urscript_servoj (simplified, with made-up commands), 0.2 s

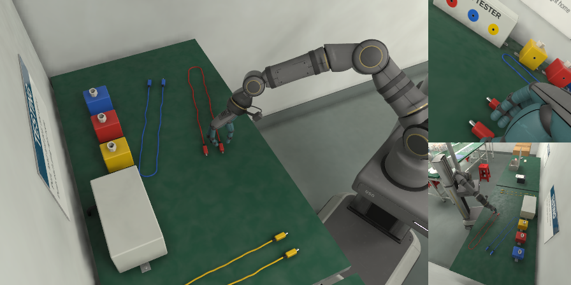R joints -81 -55 -130 77 -18 34 -23, 355 -477 32, 10 15 -98, 81 -58 0, 24, tips 13 21 105, 18 57 105, 3 58 105. Torso joints 462. Base. Camera 914 33 940, -46 -45 -77, -69 73 -1
servoj([-1.4094, -0.9639, -2.2683, 1.3526, -0.3104, 0.5879, -0.3971])
rq_move(179)
set_thumb([0.013, 0.021, 0.105])
set_index([0.018, 0.057, 0.105])
set_middle([0.003, 0.058, 0.105])
set_torso([0.462])
set_base([0.000, 0.000, 0.0000])

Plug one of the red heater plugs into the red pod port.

servoj([-1.4136, -0.9856, -2.2807, 1.3744, -0.3225, 0.5474, -0.3983])
set_index([0.018, 0.058, 0.105])
